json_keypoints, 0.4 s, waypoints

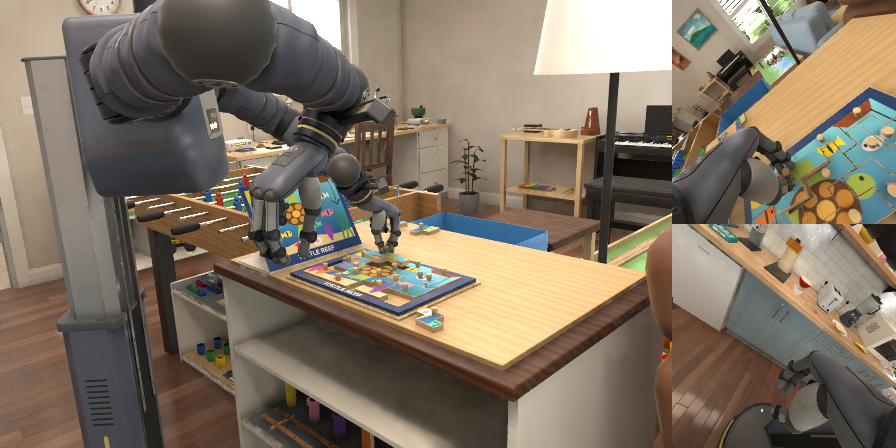R 266 -295 254, 0 0 -100, -81 -59 0, 19, tips 15 30 124, 24 64 125, 6 64 126, -10 41 66, -22 39 59. L 435 289 71, 0 0 -100, -78 -62 0, 5, tips 15 -36 124, 24 -55 126, 6 -57 125, -10 -40 63, -21 -39 57. Base. Camera 328 -1005 473, 0 97 -25, 100 -1 -5
{"right": {"points": [265.8, -295.3, 374.2, 281.8, -283.8, 254.2, 250.6, -306.7, 254.1], "thumb": [15.1, 30.0, 124.4], "index": [23.8, 63.8, 125.1], "middle": [6.3, 63.6, 125.6], "ring": [-10.0, 40.6, 65.9], "little": [-21.5, 39.2, 59.1]}, "left": {"points": [435.3, 288.6, 190.5, 425.0, 280.9, 70.6, 444.6, 296.6, 70.5], "thumb": [14.7, -35.7, 124.1], "index": [23.9, -55.1, 125.8], "middle": [6.0, -56.5, 124.7], "ring": [-10.3, -40.1, 63.2], "little": [-21.4, -39.4, 57.2]}, "base": [0.0, 0.0, 0.000]}

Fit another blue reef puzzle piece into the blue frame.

{"right": {"points": [264.7, -295.5, 374.9, 280.9, -284.0, 254.9, 249.5, -307.0, 254.8], "thumb": [14.4, 30.6, 124.4], "index": [23.9, 64.1, 126.1], "middle": [6.3, 63.7, 125.6], "ring": [-10.0, 40.6, 66.0], "little": [-21.2, 39.3, 58.7]}, "left": {"points": [435.2, 289.3, 186.4, 426.6, 282.1, 66.5, 443.1, 295.4, 66.4], "thumb": [14.8, -38.3, 123.6], "index": [23.3, -53.0, 125.0], "middle": [5.9, -56.2, 124.9], "ring": [-9.5, -40.4, 63.8], "little": [-21.0, -39.4, 57.2]}, "base": [0.0, 0.0, -0.001]}
